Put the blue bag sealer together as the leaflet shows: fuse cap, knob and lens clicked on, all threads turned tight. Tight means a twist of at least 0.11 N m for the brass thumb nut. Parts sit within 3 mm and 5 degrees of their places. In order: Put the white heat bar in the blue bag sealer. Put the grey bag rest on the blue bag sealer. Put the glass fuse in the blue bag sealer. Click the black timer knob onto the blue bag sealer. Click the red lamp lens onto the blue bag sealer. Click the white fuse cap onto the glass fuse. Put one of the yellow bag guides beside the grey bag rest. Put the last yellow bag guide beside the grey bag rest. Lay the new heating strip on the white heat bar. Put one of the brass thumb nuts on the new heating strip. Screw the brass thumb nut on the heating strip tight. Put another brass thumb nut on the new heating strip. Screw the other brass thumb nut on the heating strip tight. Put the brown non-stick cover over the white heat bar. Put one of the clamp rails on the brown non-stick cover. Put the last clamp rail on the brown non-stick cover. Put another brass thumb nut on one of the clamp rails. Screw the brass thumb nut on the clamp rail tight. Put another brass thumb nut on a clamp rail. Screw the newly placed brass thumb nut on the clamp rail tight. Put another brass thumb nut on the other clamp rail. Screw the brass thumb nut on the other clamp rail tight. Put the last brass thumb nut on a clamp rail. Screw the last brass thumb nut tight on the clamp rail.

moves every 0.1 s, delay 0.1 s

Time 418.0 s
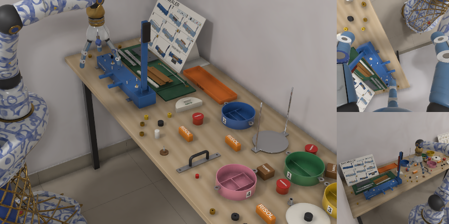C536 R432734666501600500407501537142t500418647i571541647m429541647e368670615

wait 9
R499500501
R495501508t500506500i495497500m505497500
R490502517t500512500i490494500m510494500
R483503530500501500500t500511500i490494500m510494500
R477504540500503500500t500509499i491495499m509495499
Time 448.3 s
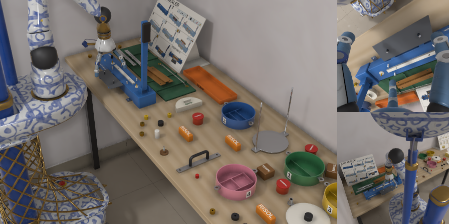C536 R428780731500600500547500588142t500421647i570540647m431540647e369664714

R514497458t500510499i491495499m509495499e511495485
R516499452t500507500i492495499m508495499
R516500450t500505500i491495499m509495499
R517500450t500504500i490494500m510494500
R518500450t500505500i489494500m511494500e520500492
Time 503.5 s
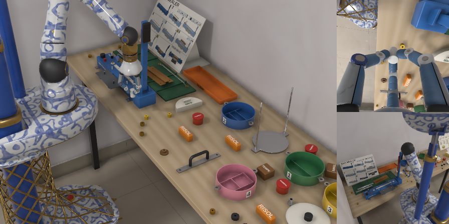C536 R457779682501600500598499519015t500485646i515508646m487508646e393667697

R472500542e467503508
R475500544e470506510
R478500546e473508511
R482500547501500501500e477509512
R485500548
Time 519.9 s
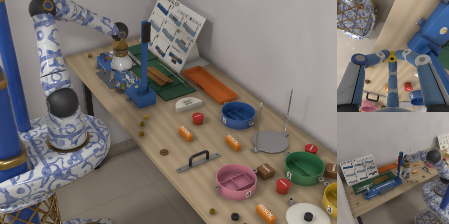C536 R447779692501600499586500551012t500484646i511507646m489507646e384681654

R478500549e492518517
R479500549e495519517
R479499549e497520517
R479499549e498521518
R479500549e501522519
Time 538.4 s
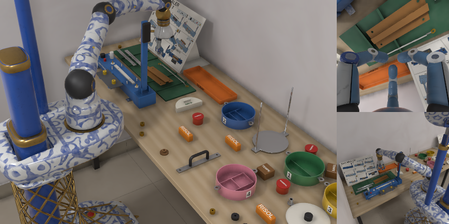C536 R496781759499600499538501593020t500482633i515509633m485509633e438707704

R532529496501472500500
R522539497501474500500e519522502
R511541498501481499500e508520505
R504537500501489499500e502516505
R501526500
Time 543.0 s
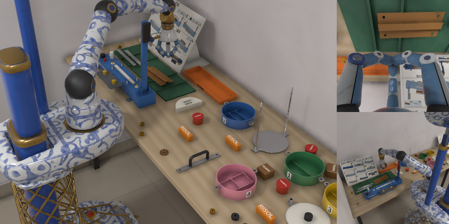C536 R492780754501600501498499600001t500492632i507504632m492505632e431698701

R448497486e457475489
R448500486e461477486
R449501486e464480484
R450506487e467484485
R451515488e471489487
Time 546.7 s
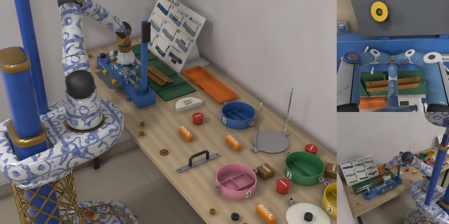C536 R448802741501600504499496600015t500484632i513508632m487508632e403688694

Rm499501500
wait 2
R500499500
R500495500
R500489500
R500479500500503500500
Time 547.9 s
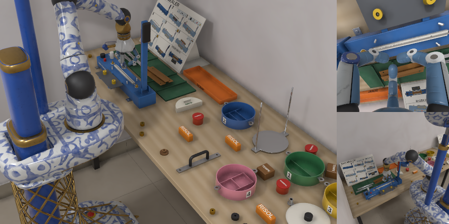C536 R448784739501600502533497594017t500484633i514508633m486509632e398682686

R504492487498518501500
R504498489499510501500
R502500493
R501500497500501500500
hold
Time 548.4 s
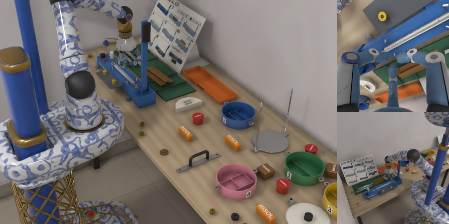C536 R450782734500600501550499587017t500484633i514508633m486509632e397680684

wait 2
Rt500496504i504502504m496502504
Rt500480512i518510513m482510513
Rt500461516i539522517m461522517
Rt500446510i549528510m451528510
Rt500455502
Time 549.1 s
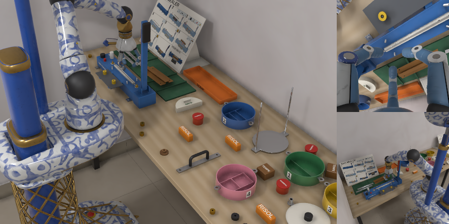C536 R450782734500600501550499587075t500455648i540523649m460523649e397680685

Rt500473497i522513496m478513496
hold
hold
R498495496t500501499i501500499m500500499
R495492489t500511500i495497500m506497500
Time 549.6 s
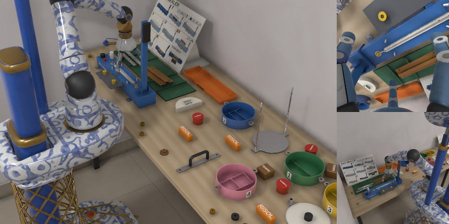C536 R450781734500600501550499587142t500419647i570541647m430541647e397680684

R489494474499496500500t500514500i490494500m510494500
R483497463499491500500i490494500m510494500e495480468
R482499460500487500500t500507500i491495500m510494500e498479464
R484500463499486501500t500504500i491495500m510494500e503481466
R489500473499489501500t500504500i491495500m510494500e504487475
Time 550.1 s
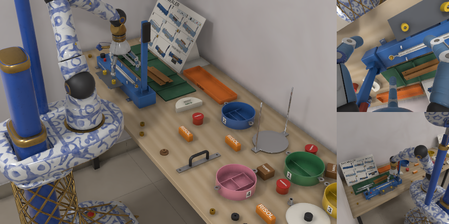C536 R443779717500600501536499593116t500434647i558533647m443533647e397669666

R493500484499494500500t500505500i491495500m510494500e502492485
R496500492t500507500i491495500m510494500
Rt500508500i491495500m510494500
Rt500508500i490494500m510494500
Rt500508500i490494500m510494500
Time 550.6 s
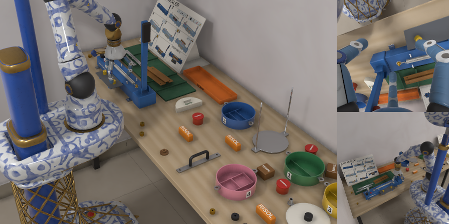C536 R440779711500600501529499596087t500444647i544526647m458524647e397667662

Rt500508500i490494500m510494500
Rt500508500i489494500m511494500 B497497500
Rt500511500i489494500m511494500 B489491500
Rt500512500i489493500m511494500 B481483500
Rt500512500i490494500m505497500 B477479500
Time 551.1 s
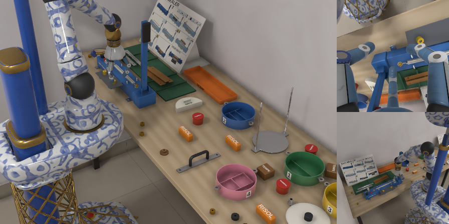C536 R439779707500600500529500596054t500458647i529517647m474515647e395667656

Rt500513500i494497500m505497500 B479481500
Rt500513500i496498500 B486488499
Rt500503499i494497498m506496498
Rt500502499i499499499m501499499
Rt500503500
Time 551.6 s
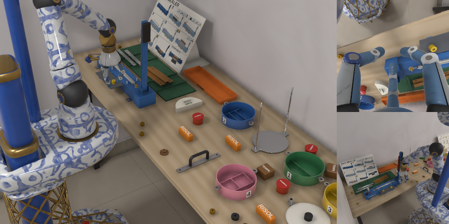C536 R436779697500600500529500596031t500473647i519511646m481511646e393667649

Rm498501501
hold
hold
hold
R506500493500499500500
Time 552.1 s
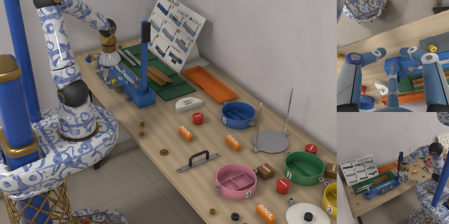C536 R436779697500600500529500596030t500477647i520511646m480511647e393667648

R514500485500498500500
R525500475500494500500
R532500467500489500500
R536500463500487500500e524492487
R537501463500486500500
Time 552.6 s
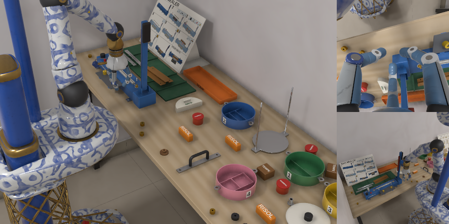C536 R448779685500600501517499599030t500477647i520511646m480511647e404663642

R536505463499485500500
R535511465499485499500
R529524471499486499500
R522537478499486499500
R514543487499490499500e527518537
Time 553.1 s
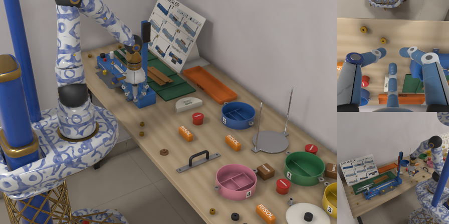C536 R466787667499600500489499599030t500477647i520511646m480511647e418665649

R506541494500494499500e526519532
R501531497
R500519499500499499500
R500509500
hold
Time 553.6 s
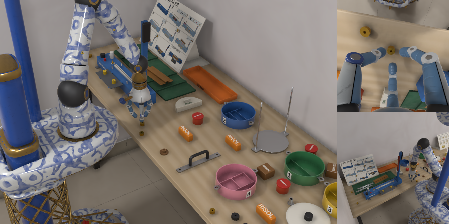C536 R469804664500600500481500598030t500477647i520511646m480511647e427672660

hold
hold
R502507500t500502499i499500500m502499499
R504514500t500505498i495497498m507496497
R504515500t500501500i499500500m502499500
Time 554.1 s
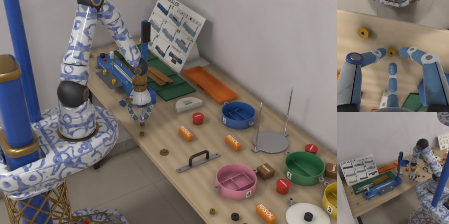C536 R470808664500600500481500598026t500479646i519511646m482510646e431674662

R501512499t500503499i496498498m504498498
R500506499t500498501i501501501m498502501
hold
R500500500
hold
Rt500502500i499499500m501499500
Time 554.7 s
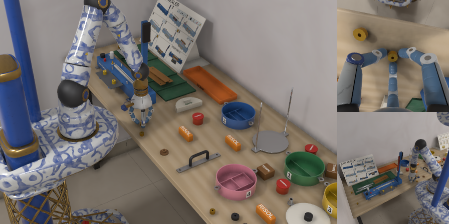C536 R470811664500600500481500598026t500478646i518511646m482511646e434675663

Rt500505500i497498500m503498500
hold
Rt500505500i496498500m503498500
Rt500505500i496498500m503498500
Rt500505500i496498500m503498500
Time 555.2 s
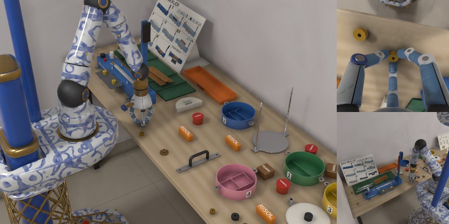C536 R470811664500600500481500598017t500484647i515509647m485509646e434675663

Rt500501500i499499500m501499500
Rt500504497i495497497m505497497
Rt500507496i491494495m509495495
Rt500509495i489493494m510494494
R500498500t500508496
R500491500
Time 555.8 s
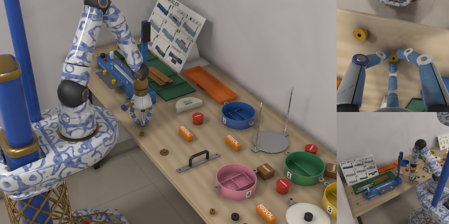C536 R470811664500600500481500598014t500486646i514508646m487508646e434675663

R500481500m509495496
R500468500500502500500
R499457501500504500500e466481478
R497452502500506500500e465480470
R494452503500509501500e470481463
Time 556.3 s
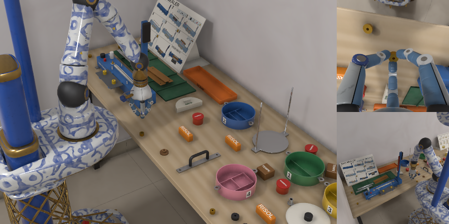C536 R470794664500600501485499599014t500486646i514508646m487508646e419666651

R485461506499510501500
R478473510499508500500
R479487510499505500500
R485496507
R493499504
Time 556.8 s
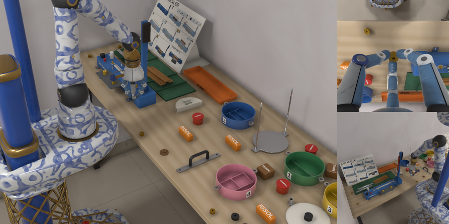C536 R461779668501600500498500600014t500486646i514508646m487508646e412660635

R497500501500500501500
hold
hold
Rt500507497i489493494m510496495
B500505500
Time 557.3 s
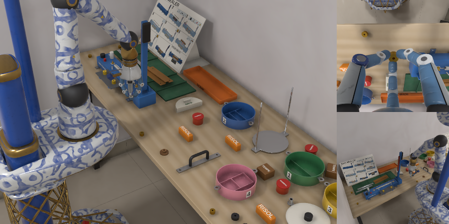C536 R460779669500600500499500600014t500486646i514508646m487508646e412660635

B500514500
B500523500
B500531500
B499537500
B499541500
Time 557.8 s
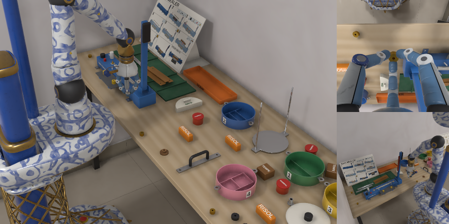C536 R454779679500600500499500600014t500486646i514508646m487508646e404660647

B500543501
B500541501
B500538500
B500533500
B500525500
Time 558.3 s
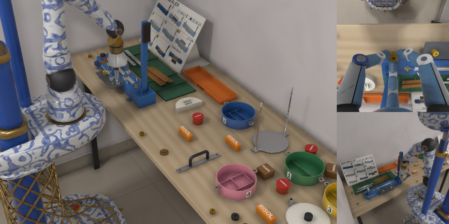C536 R442779698500600500498500600014t500486646i514508646m487508646e393660665

B500516500
hold
hold
hold
hold
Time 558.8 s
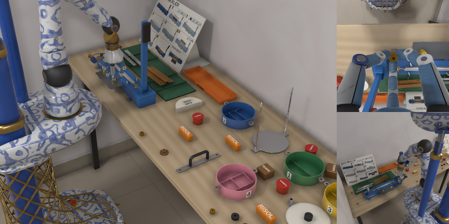C536 R439779703500600500498500600014t500486646i514508646m487508646e391660669

hold
hold
R506499508500501500500
R512499517500502500500
R521499529500504500500
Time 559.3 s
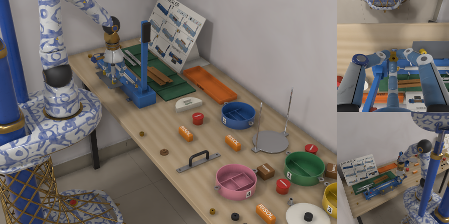C536 R441779705500600500500500600014t500486646i514508646m487508646e390662675

R528500538500507499500
R533504541500508499500e508524552
R533509536501508500500e514526547
R528520517502506500500e518522534
R521529498501505499500i488494493m508496496
